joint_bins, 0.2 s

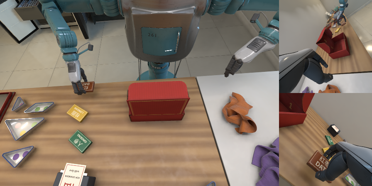R joints 91 96 -85 135 62 -53 41, 437 -364 75, 0 0 -100, 99 13 0, 52, tips 15 12 124, 21 78 125, 4 79 125. L joints 82 89 -50 132 106 -61 -6, 419 270 193, 6 -7 -100, -64 76 -9, 14, tips 15 -27 125, 15 -67 126, 7 -43 74. Torso joints 186. Base. Camera 808 -10 633, -52 -11 -84, -10 99 -7

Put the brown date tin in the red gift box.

145 129 128 129 142 116 121 99 128 128 128 128 128 128 128 128 128 127 128 127 128 127 129 128 36 128 128 128 128 128 128 128 128 128 129 128 128 128
